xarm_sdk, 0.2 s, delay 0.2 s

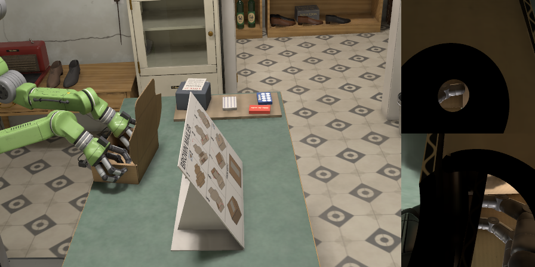R 552 -109 37, 73 -12 -67, 16 99 -1, 16, tips 18 -13 127, 18 19 128, -18 13 129, -18 -12 129. L 580 113 18, 73 1 -68, 1 100 3, 7, tips 19 13 131, 18 -10 128, -18 -11 129, -18 12 130. Base. Camera 928 -1497 949, -8 87 -49, 100 6 -6
right.set_servo_cartesian([552.0, -108.6, 37.0, -179.5, 48.1, 171.0])
right.set_gripper_position(105)
right.move_thumb(18.0, -12.8, 126.7)
right.move_index(18.4, 18.8, 128.5)
right.move_middle(-18.4, 13.2, 129.2)
right.move_ring(-18.4, -12.4, 129.0)
left.set_servo_cartesian([580.5, 113.4, 18.1, 177.5, 47.1, 177.7])
left.set_gripper_position(50)
left.move_thumb(18.8, 13.5, 130.9)
left.move_index(18.4, -9.9, 128.4)
left.move_middle(-18.4, -11.2, 129.4)
left.move_ring(-18.4, 12.5, 130.1)
base.move(0.0, 0.0, 0.0)

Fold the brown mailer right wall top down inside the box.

right.set_servo_cartesian([552.2, -108.3, 36.4, -178.9, 47.9, 171.6])
right.set_gripper_position(141)
right.move_thumb(18.0, -15.5, 127.0)
right.move_index(18.4, 21.3, 128.7)
right.move_middle(-18.4, 15.8, 129.5)
right.move_ring(-18.4, -13.9, 129.1)
left.set_servo_cartesian([579.7, 114.2, 11.3, 178.2, 48.0, 178.4])
left.set_gripper_position(22)
left.move_thumb(18.7, 9.9, 129.4)
left.move_index(18.4, -9.3, 128.9)
left.move_middle(-18.4, -7.8, 128.0)
left.move_ring(-18.4, 11.6, 129.8)
base.move(0.0, -0.2, 0.0)
